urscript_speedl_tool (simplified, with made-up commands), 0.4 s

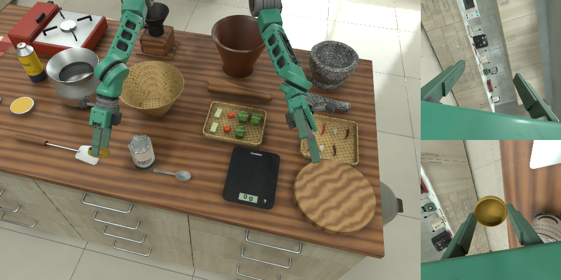R -332 861 584, -22 77 -60, 9 63 77, 63. L 266 727 506, -1 -7 -100, -49 -87 7, 104. Base. Camera 1019, 1 81 59, 100 -1 0

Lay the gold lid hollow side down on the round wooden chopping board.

right: speedl(in_tool([-0.041, -0.095, -0.066, 0.70, 0.02, -0.21]), a=5)
right: rq_move(110)
left: speedl(in_tool([-0.059, 0.036, 0.011, -0.39, -0.37, 0.47]), a=5)
left: rq_move(0)
set_base([0.000, 0.000, 0.000])
